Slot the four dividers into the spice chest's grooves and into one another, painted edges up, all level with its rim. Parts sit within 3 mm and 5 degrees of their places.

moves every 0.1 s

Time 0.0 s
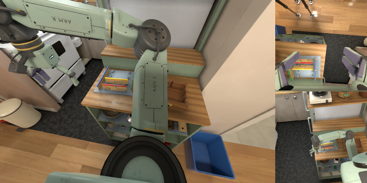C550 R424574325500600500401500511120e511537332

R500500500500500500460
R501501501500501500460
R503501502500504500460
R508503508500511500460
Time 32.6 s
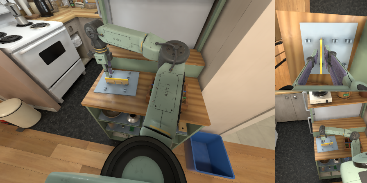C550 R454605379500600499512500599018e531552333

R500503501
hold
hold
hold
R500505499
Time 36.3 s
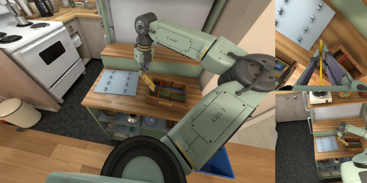C550 R511595369498600505590500544005e573547299

R563500490501532500500
R563500489501531500500
R562500489501531500500
R557501490501529499500
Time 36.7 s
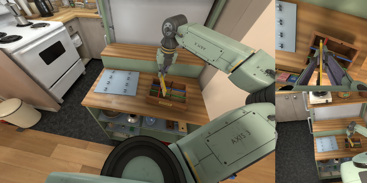C550 R538596364499600507600501498005e582547282

R549502492501525499500
R534504495500517499500
R520505497500510499500
R508505499
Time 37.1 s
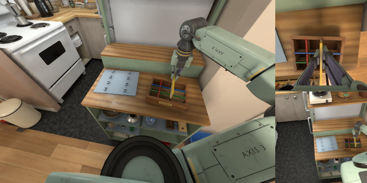C550 R553597361502600508596500471005e585547273

R503503499500501500500
R500502500
hold
hold
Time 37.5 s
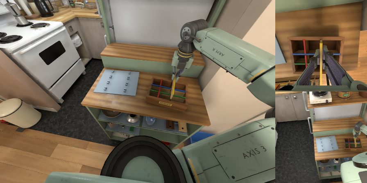C550 R554598361502600508595500470005e585547273

hold
R500503500
R500506500
R500507500
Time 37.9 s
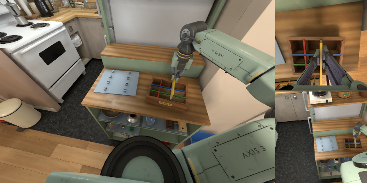C550 R554599361502600508595500470005e585548273

R500507500
R500507500
R500506500
R500505498
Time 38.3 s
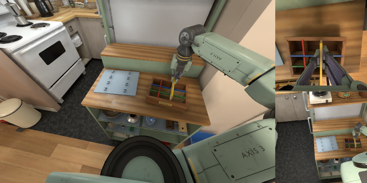C550 R554602361502600508595500470005e586549273

R499504497
R499505499498500500500
R500507501495500501500
R501509502495500502500
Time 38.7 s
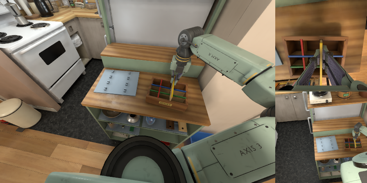C550 R554605361501600503595500470005e585550274

R501510501496500501500
R500511501497500501500
R500511501
R501512501
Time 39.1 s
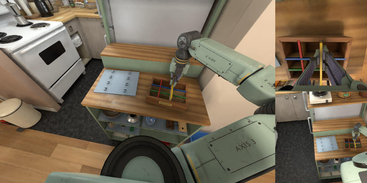C550 R554610362500600500596500470005e585552277

R500513500
R500513500
R500512500
R500509500
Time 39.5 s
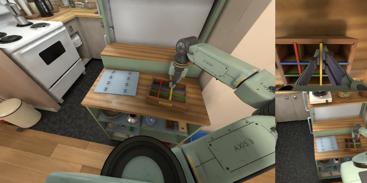C550 R554615362500600500595500470005e586555277

R500507500
R500504500
hold
hold
R500501500500500500512
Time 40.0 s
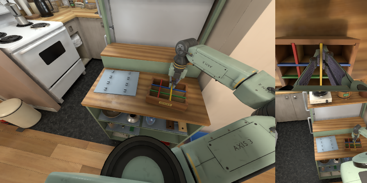C550 R554616362500600500595500470005e586555277

hold
hold
hold
hold
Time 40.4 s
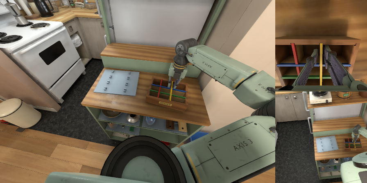C550 R554616362500600500595500470018e586555277

hold
R500497500
R500490500
R500481500
R500474500
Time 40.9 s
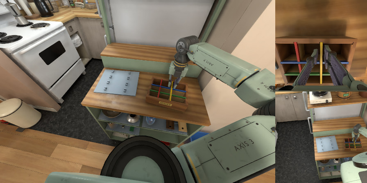C550 R554612362500600500595500470018e586554277

R500467500500500500540
R500462500500500500540
R500460500500500500540
R500463500500500500540
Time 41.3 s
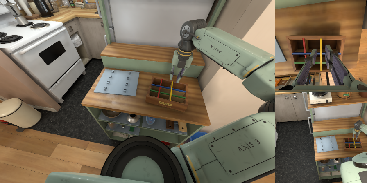C550 R554597362500600500595500470030e584546277

R500469500500500500540
R500476500499500500540
R500486500499500500540
R500494501500500500540
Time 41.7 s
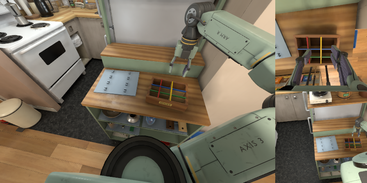C550 R554586362500600500595500470065e581542277

R500499500500500500540
R500500500500500500540
R500500500500500500537
hold
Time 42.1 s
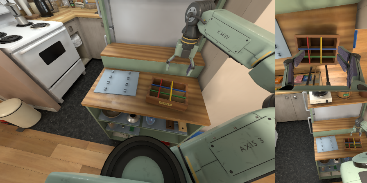C550 R554586362500600500595500470096e581542277

hold
hold
hold
hold
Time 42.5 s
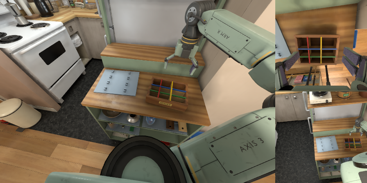C550 R554586362500600500595500470120e581542277

hold
hold
hold
hold
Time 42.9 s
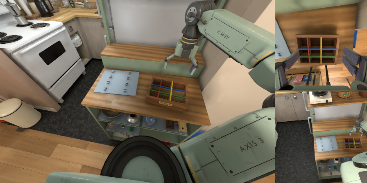C550 R554586362500600500595500470120e581542277

hold
hold
hold
hold
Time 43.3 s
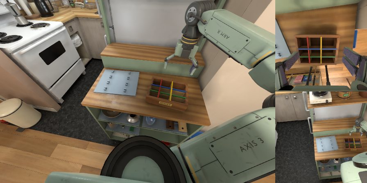C550 R554586362500600500595500470120e581542277

done
